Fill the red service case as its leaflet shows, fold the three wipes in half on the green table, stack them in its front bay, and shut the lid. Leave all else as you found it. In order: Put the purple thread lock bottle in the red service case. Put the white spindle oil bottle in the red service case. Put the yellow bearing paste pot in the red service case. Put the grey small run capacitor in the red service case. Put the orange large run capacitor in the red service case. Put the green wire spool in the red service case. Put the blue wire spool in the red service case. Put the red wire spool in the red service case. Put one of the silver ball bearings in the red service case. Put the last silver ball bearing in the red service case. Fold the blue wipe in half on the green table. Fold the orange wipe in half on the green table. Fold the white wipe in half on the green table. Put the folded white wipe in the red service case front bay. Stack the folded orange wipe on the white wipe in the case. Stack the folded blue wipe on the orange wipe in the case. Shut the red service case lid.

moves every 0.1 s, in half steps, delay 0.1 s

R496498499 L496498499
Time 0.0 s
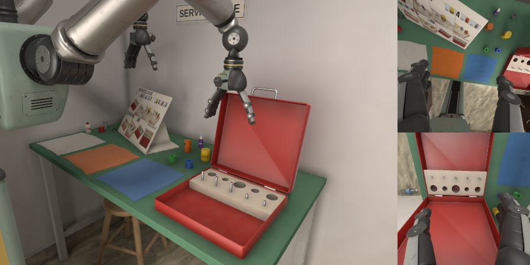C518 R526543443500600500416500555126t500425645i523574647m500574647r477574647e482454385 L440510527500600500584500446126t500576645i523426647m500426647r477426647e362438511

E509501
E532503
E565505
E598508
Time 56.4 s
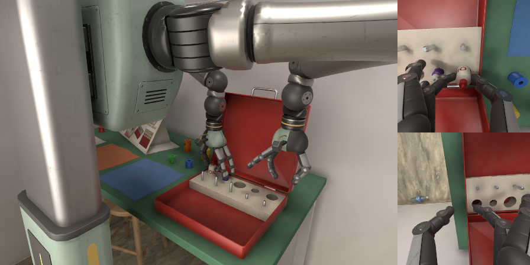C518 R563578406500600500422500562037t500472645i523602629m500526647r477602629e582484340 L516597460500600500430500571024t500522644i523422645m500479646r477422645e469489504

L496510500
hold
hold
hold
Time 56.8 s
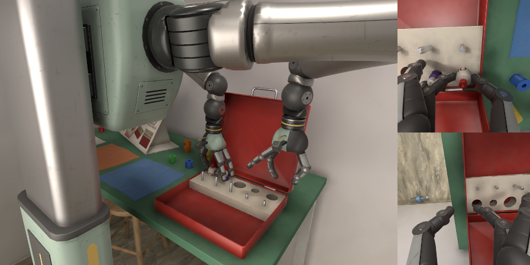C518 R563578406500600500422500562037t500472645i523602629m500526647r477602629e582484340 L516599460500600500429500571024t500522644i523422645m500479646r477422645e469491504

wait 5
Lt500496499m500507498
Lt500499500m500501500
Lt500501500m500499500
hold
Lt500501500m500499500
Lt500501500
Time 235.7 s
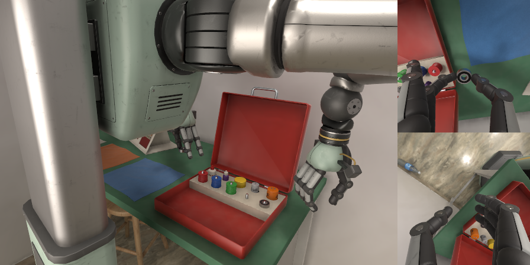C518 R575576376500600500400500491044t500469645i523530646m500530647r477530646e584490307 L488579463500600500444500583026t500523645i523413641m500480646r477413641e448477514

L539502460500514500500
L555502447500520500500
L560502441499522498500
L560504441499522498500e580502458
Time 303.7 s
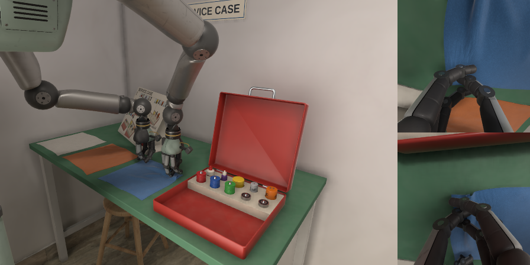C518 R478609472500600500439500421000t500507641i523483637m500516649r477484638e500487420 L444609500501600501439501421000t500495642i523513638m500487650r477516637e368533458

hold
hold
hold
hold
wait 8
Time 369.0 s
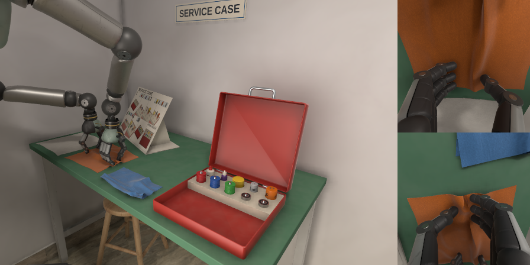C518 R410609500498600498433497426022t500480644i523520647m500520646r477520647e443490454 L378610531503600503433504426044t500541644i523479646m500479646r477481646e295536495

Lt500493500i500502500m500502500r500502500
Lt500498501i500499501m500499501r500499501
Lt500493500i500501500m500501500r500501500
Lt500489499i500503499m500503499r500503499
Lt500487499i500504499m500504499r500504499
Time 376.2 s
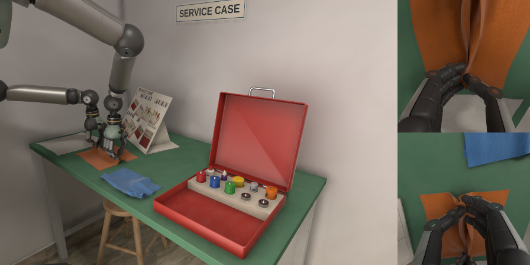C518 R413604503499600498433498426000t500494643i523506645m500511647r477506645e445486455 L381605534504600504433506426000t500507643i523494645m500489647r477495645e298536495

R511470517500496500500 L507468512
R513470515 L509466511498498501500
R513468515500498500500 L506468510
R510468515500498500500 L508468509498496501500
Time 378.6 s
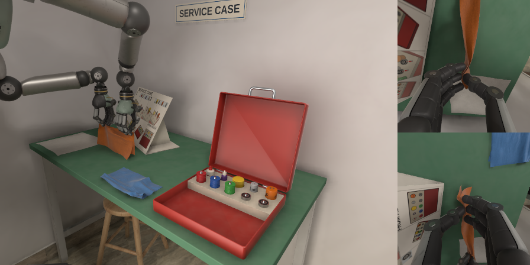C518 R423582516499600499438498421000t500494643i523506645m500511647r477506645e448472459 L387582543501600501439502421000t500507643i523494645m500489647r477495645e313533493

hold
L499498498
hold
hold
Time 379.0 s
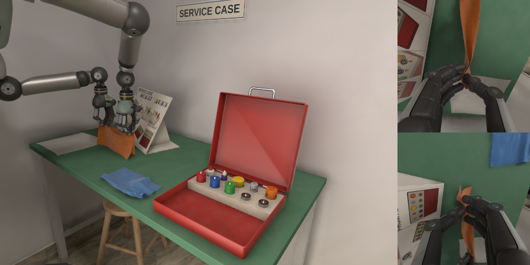C518 R423582516499600499438498421000t500494643i523506645m500511647r477506645e448472459 L387582543501600501439502421000t500507643i523494645m500489647r477495645e313533493

hold
hold
R497496500
R498494501 L500496500
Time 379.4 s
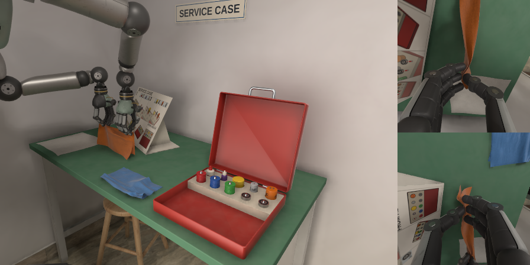C518 R423582516499600499438498421000t500494643i523506645m500511647r477506645e448472459 L387582543501600501439502421000t500507643i523494645m500489647r477495645e313533493

R501492502 L500494503
R503490503 L501490504
R504488505 L502486506
R504486505 L504486507
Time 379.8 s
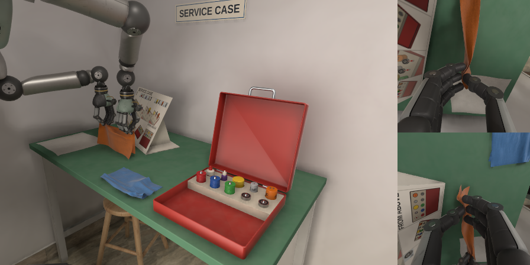C518 R423580517499600499438498421000t500494643i523506645m500511647r477506645e448471459 L388581544501600501439502421000t500507643i523494645m500489647r477495645e314533493

R504486505 L504486507
R504488505 L501488504
R503492503 L500492503
hold
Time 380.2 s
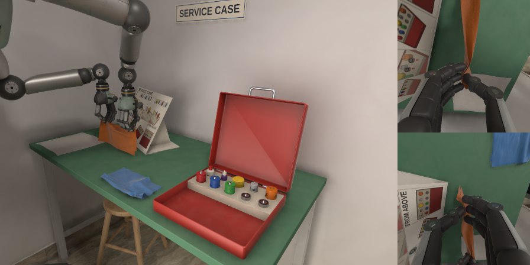C518 R425578518499600499438498421000t500494643i523506645m500511647r477506645e449469459 L389578546501600501439502421000t500507643i523494645m500489647r477495645e316533494

hold
L499498498
hold
hold
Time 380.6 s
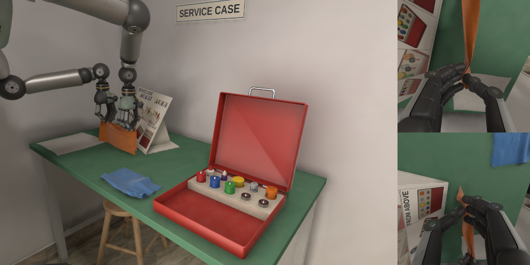C518 R425578518499600499438498421000t500494643i523506645m500511647r477506645e449469459 L389578546501600501439502421000t500507643i523494645m500489647r477495645e316532494

hold
hold
L497498497
hold
hold
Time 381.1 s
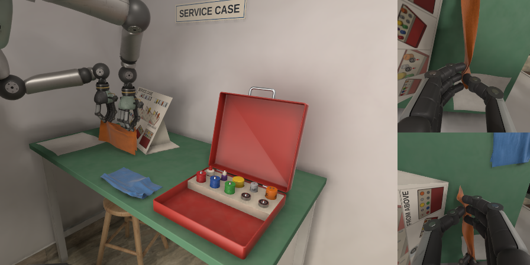C518 R425578518499600499438498421000t500494643i523506645m500511647r477506645e449469459 L389578546501600501439502421000t500507643i523494645m500489647r477495645e316533494

hold
hold
R496502495 L495502497
R492506491 L492506494
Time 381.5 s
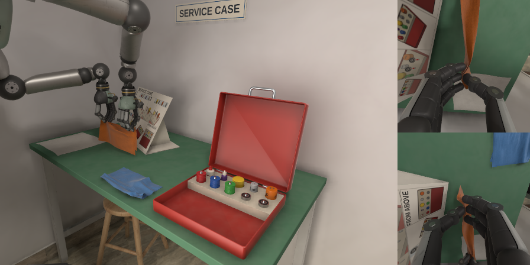C518 R425578518499600499438498421000t500494643i523506645m500511647r477506645e449469459 L389578545501600501439502421000t500507643i523494645m500489647r477495645e316533494

R488512486 L488512486
R485516482 L485516482
R482518479 L482518479
R483518477 L483518477
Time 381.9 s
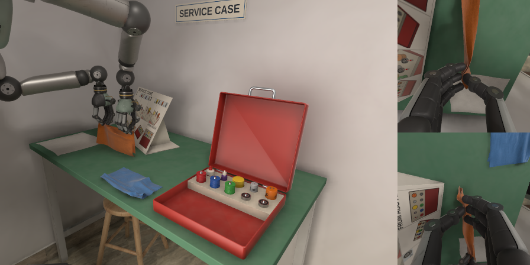C518 R422581515499600499438498421000t500494643i523506645m500511647r477506645e449472458 L386581542501600501439502421000t500507643i523494645m500489647r477495645e312534491

R482516476 L482518476
R481514477 L481514477
R481514477 L481514477
R479514476 L481514477
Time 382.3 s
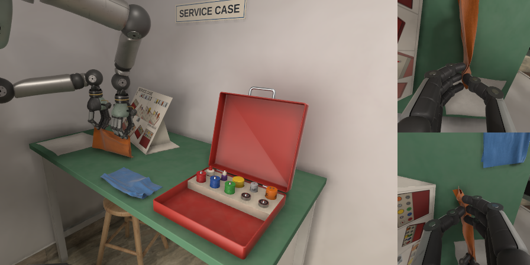C518 R419585510499600499438498421000t500494643i523506645m500511647r477506645e449474456 L383585538501600501439502421000t500507643i523494645m500489647r477495645e308535489

R481514474 L481514474
R481512474 L481510474
R481510474 L478510474
R478508474 L479508476
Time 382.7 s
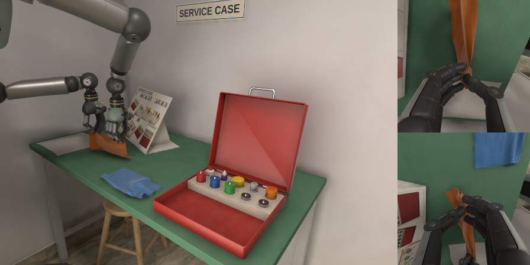C518 R414588504499600499438498421000t500494643i523506645m500511647r477506645e450477454 L378588532501600501439502421000t500507643i523494645m500489647r477495645e301536485

R479508476 L481508474
R479508476 L481510474
R481512477 L481514477
R483518477e497508500 L482518479
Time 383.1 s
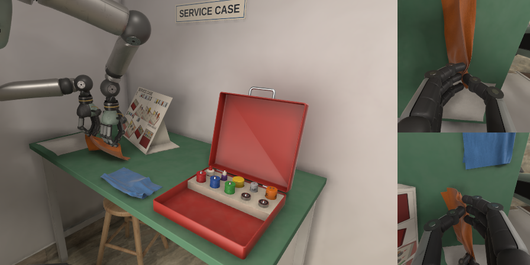C518 R411590500499600499438498421000t500494643i523506645m500511647r477506645e450479452 L375590527501600501439502421000t500507643i523494645m500489647r477495645e297537482

R483520480 L483520480
R485520482 L485520482
R483522480 L483522480
R485522479 L483522480
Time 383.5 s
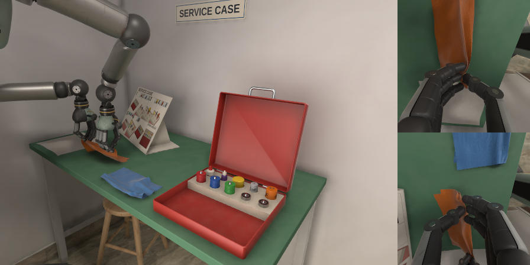C518 R407595496499600499438498421000t500494643i523506645m500511647r477506645e450481452 L371595523501600501439502421000t500507643i523494645m500489647r477495645e292537481

R485522479 L483522480
R483522480 L486522480
R483520480 L486522480
R486522480 L485522482
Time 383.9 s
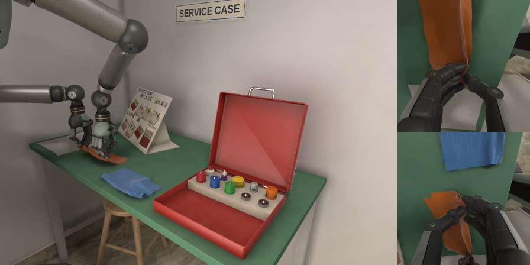C518 R404600491499600499438498421000t500494643i523506645m500511647r477506645e448485450 L368600519501600501439502421000t500507643i523494645m500489647r477495645e287537482

R486522480 L483522480
R483522480 L483522480
R483520480 L483520480
R482518479 L485518479
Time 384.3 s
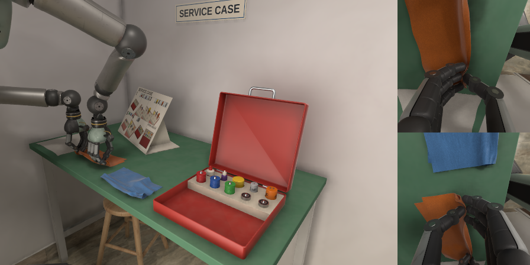C518 R401605487499600499438498421000t500494643i523506645m500511647r477506645e447489449 L365605515501600501439502421000t500507643i523494645m500489647r477495645e282536482

R482512479 L482514476
R483508477 L481508477
R486504480 L485504482
R490502485 L490502488
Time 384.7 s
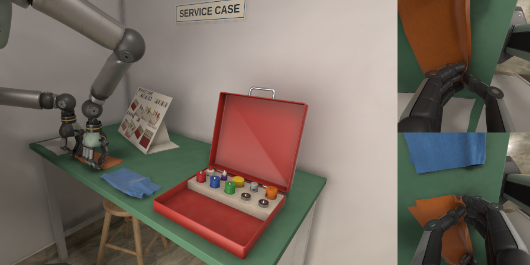C518 R397608483499600499438498421000t500494643i523506645m500511647r477506645e446491448 L361608510501600501439502421000t500507643i523494645m500489647r477495645e277536483

L496500493
hold
L499498498
hold
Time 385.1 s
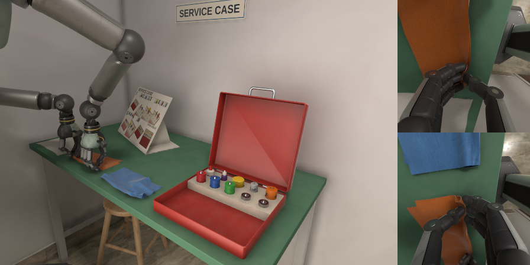C518 R397608482499600499438498421000t500494643i523506645m500511647r477506645e446492447 L361608509501600501439502421000t500507644i523494645m500489647r477495645e275536483

hold
R499500498
R499504498498500501500
R499506498497500503500
R497506500
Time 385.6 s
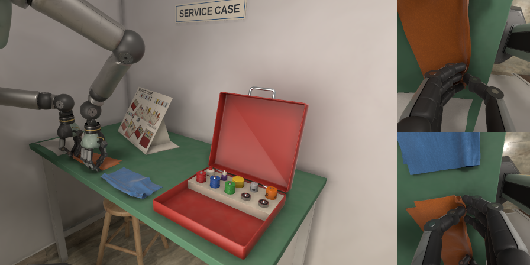C518 R397609482498600498438497421000t500494643i523506645m500511647r477506645e446493447 L361608509501600501439502421000t500507644i523494645m500489647r477495645e275536482

R499504498498500501500t500501499i500501500m500496499r500501500
R499502498t500497501i500503501m500498500r500503501
Rt500490502i500508501m500503500r500508501 L497500497t500498499i500499500m500504499r500499501
R499502498t500493503i500505502m500501500r500505502 L496500495t500502500i500497500m500502499r500497501
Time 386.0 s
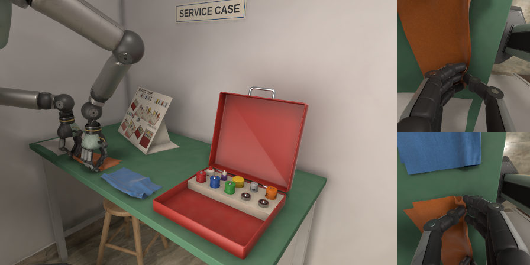C518 R397610482497600497438496421000t500493643i523508646m500511647r477508645e446493447 L361608509501600501439502421000t500507644i523494645m500489647r477495645e275536482

Rt500489503i500506501m500504500r500506501 L496498495t500508501i500492501m500497499r500492501
Ri500502500m500502500r500502500 L496498495t500505501i500496501m500500499r500496501
Rt500485503i500505500m500504500r500504500 L496500495t500507501i500495501m500497500r500494501
R501502502t500487503i500501500m500501500r500501500 L496500495t500503501r500497501
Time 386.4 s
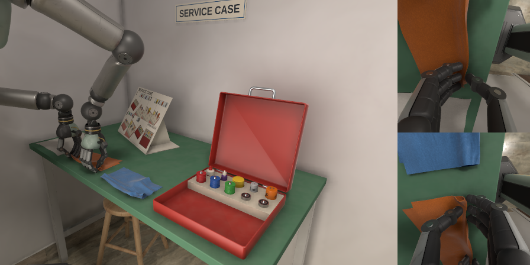C518 R396609481497600497438496421007t500489643i523514647m500514647r477514646e446493447 L360608508501600501439502421006t500512644i523489646m500489646r477489646e275535482

Rt500484503i500504500m500503500r500504500 Lt500506500i500495500m500495500r500495500
Rt500486503i500501500r500502500 L497498497t500502500i500498500m500498500r500498500
Rt500482503i500505500m500505500r500505500 L496498495t500505500i500496500m500496500r500496500
R504504502t500485503i500502500m500502500r500502500 L496500495t500502500i500498500m500498500r500498500
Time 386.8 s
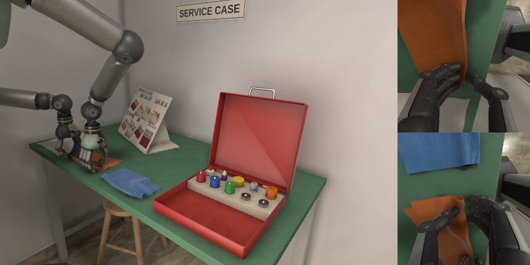C518 R396609482497600497438496421019t500481644i523517647m500517647r477518647e446493448 L359608507501600501439502421014t500517645i523485647m500485646r477485647e274535482

Rt500482502i500505500m500505500r500505500 L495500497t500505500i500495500m500495500r500495500
Rt500480501i500507500m500507500r500507500 Lt500507500i500493500m500493500r500493500
Rt500476501i500510500m500510500r500510500 L499498498t500510500i500490500m500490500r500490500
Rt500477500i500508500m500508500r500508500 Lt500509500i500492500m500491500r500491500
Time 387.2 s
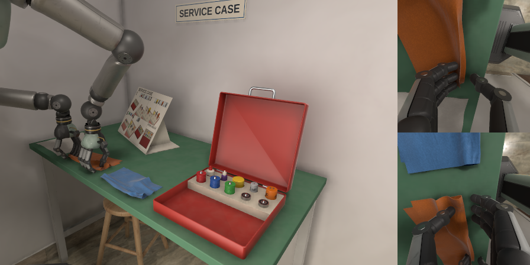C518 R396609482497600497438496421033t500472644i523523647m500523647r477523647e446493448 L359608507501600501439502421025t500522645i523479647m500479646r477479647e273535482

Rt500480500
hold
Rt500490501i500501500m500501500 Lm500499500r500499500
Rt500494501i500501500
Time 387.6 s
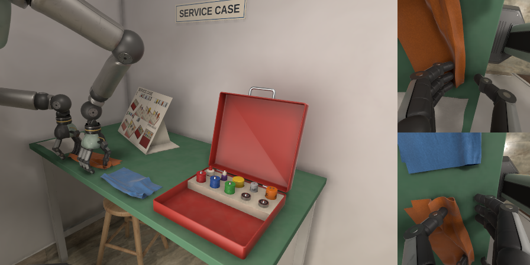C518 R396609482497600498438497421053t500458644i523529647m500529647r477529647e446493448 L359608507501600501439502421039t500529645i523473647m500472646r477472647e273535482

Rt500497502
Rt500499502
Rt500501502
Rt500503502
Rt500504501
Rt500505501 L499500498
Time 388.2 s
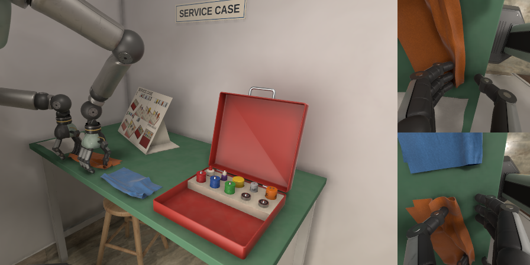C518 R397609482498600498438497421051t500461646i523530647m500530647r477530647e446492448 L359608507501600501439502421040t500530645i523472647m500472646r477472647e273535482

Rt500505501
Rt500506500
R498504494t500505500i500502500m500502500r500502500 Lt500502500i500498500m500498500r500498500
R496500493 L499496498
R496492493t500506499m500502500r500502500 L500494500i500498500
R498480494 L500490500
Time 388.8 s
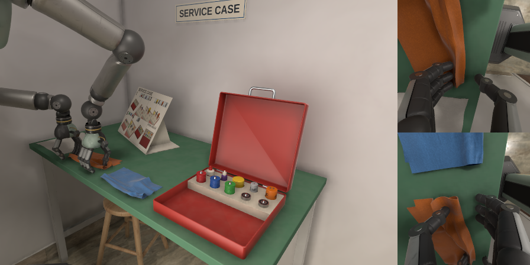C518 R397609482498600498438497421049t500464646i523531647m500531647r477531647e446492448 L359608507501600501439502421042t500531645i523471647m500471646r477471647e273535482

R502474499t500502499 L500488500
R504476507495500504500t500500499 L499488498
R511480517490498506500t500499500 L499486498
R519486529486498509500 L500486500
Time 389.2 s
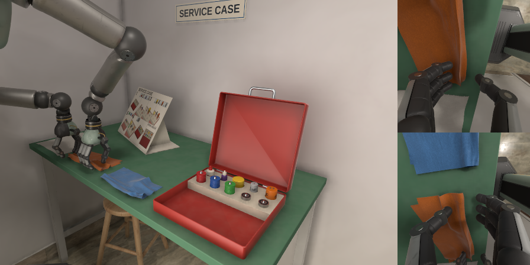C518 R397604483496600495439493421046t500468645i523532647m500532647r477532647e447489449 L359606507501600501439502421043t500531645i523470647m500470646r477470647e273535480

R524492535483500511500t500499500 L501486502
R527494535482500513500 L501486502
R526494533485500513500 L500488500
R522496529486500512500 L499488498
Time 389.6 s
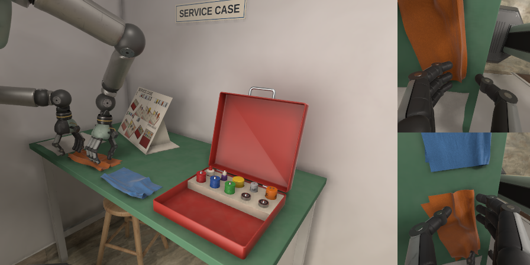C518 R402602489488598484440480422047t500467645i523532647m500532647r477532647e445487453 L359603507501600501439502421043t500531645i523470647m500470646r477470647e274535479

R515500521488500507500 L499488498
R506502510 L500492500
R501504502498500501500 L500496500
R500502500
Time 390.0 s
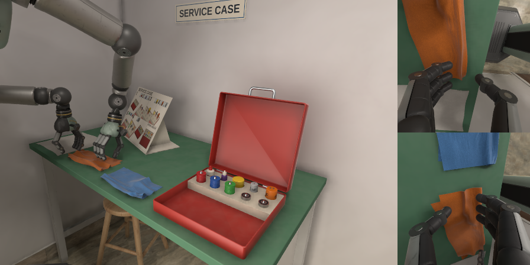C518 R406602494482595476442470425047t500467645i523532647m500532647r477532647e441488459 L359601508501600501439502421043t500531645i523470647m500470646r477470647e274535478

hold
hold
R499502498
R499506496
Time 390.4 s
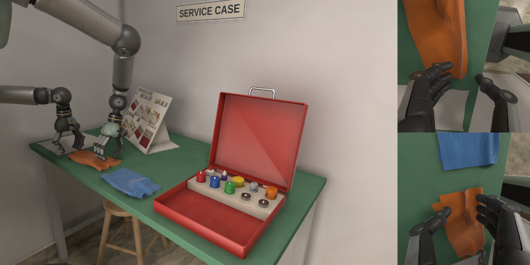C518 R406603494482595476442470425047t500467645i523532647m500532647r477532647e441488459 L359601508501600501439502421043t500531645i523470647m500470646r477470647e274535478

R498510494
R498510494
R496512493
R498512491
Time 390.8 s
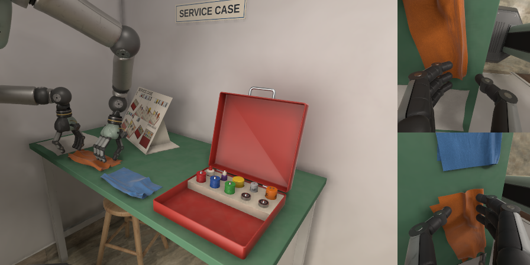C518 R406605494482595476442470425047t500467645i523532647m500532647r477532647e440489459 L359601508501600501439502421043t500531645i523470647m500470646r477470647e274535478

R498510494
R499506498
R499504498
R497504497
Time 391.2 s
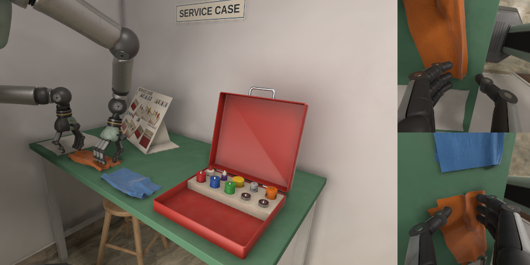C518 R406607493482595476441470425046t500468644i523532647m500532647r477532647e439490459 L359601508501600501439502421043t500531645i523470647m500470646r477470647e274535478

R497504497t500498501
hold
R497504500t500497501
R498504504
R498502507t500496501
R499502508t500494501
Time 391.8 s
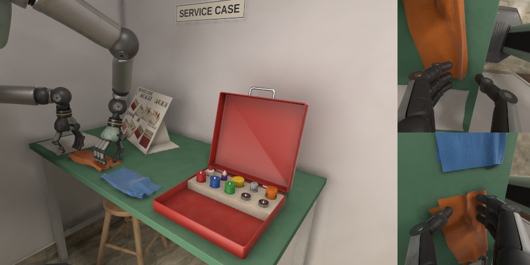C518 R406607494482595476441470425044t500470644i523532647m500532647r477532647e439490459 L359601507501600501439502421043t500531645i523470647m500470646r477470647e274535478

R499502511t500493501
R501502510
R501502510t500492502
R501502510t500491502
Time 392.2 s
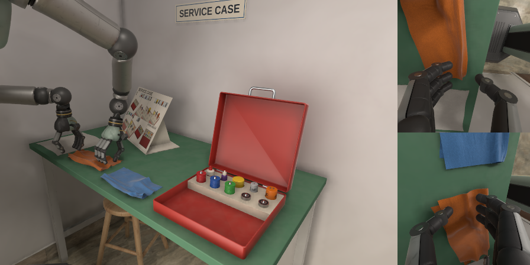C518 R406607495482595476441470425044t500470644i523532647m500532647r477532647e438490460 L359601508501600501439502421043t500531645i523470647m500470646r477470647e274535478

R501502510t500490502
R501502510t500489502
R501502510t500489502
R501502510t500488502
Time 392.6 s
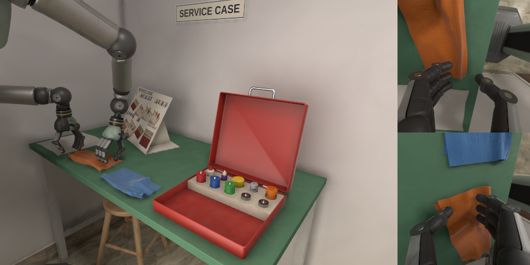C518 R406607497482595476442470425044t500470644i523532647m500532647r477532647e436490462 L359601507501600501439502421043t500531645i523470647m500470646r477470647e274535478

Rt500488501
Rt500487501
hold
hold
R501498502t500488501 L500496506t500502500i500498500m500498500r500498500
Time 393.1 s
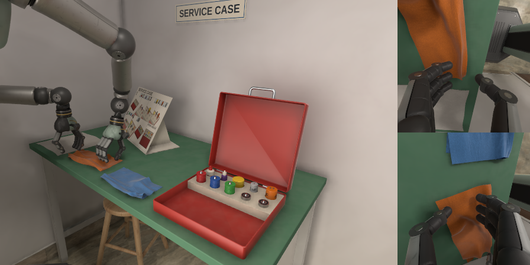C518 R406607498482595476442470425047t500467645i523532647m500532647r477532647e436490463 L359601508501600501439502421043t500531645i523470647m500470646r477470647e274535478

R501492502t500488501 L502492514t500505500i500495500m500495500r500495500
R500484500e505484503 L503490526t500508500i500492500m500492500r500492500
R497474500t500491500i500504500m500504500r500504500 L503488537500502500500e532502491
R489474509503502497500t500497500i500506500m500506500r500506500 L499488548500506500500
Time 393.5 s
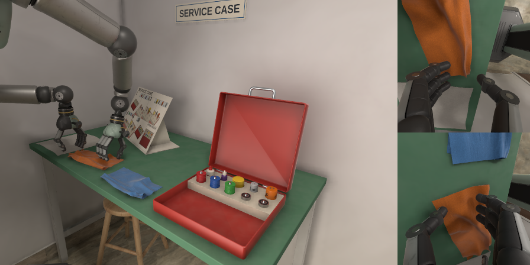C518 R406604499482595476442470425057t500457646i523532647m500532647r477532647e437489463 L360599512501600501439502421054t500536645i523465647m500465646r477465647e276535477

R481480518505506496500t500503499 L497492555502508499500
R475486526505508493500t500505499 L495494559502510499500
R469490534506510492500i500502500m500502500 L495496559502510499500
R467492536508510494500t500503500r500501500 L495498559502510499500
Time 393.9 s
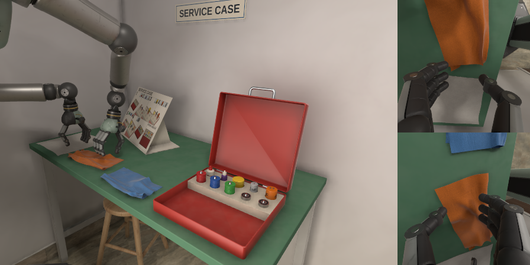C518 R402600505485597481436476427061t500458645i523537647m500537647r477537647e436486465 L360598526502600501433502426059t500539645i523462647m500462646r477462647e285536477

R467492536508510494500 L493496560503510500500
R467492536508510494500 L495496559503510500500
R467492536508512494500 L495496559502510499500
R469492534506512492500 L493496560502510499500
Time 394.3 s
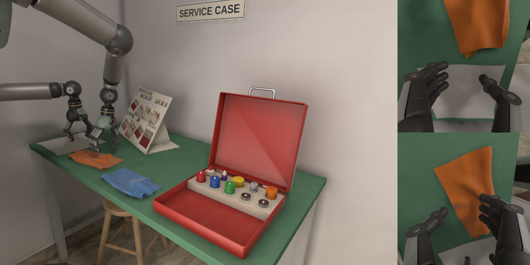C518 R395599512488598487430482431060t500460645i523538647m500538647r477538647e433487468 L359597538503600502428503431059t500539645i523462647m500462646r477462647e289537480

R467492536508510491500 L493494560502510499500
R468492537509510492500 L495496559502510499500
R470492536508510494500 L495496559502510499500
R469492534508510494500 L494496558503508500500
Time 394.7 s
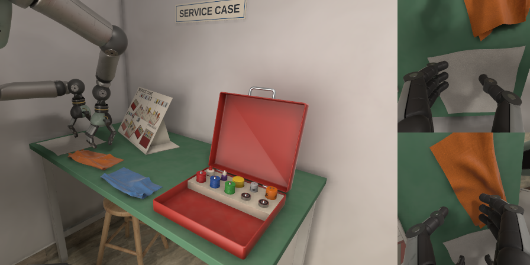C518 R388598522494600494423491437060t500460645i523538647m500538647r477538647e425488473 L357597554504600503422505437059t500539645i523462647m500462646r477462647e296536488

R470492533508510494500 L496496551503508500500
R477494525506508495500 L497496539502508499500
R484496516505504496500 L498496525
R491496505
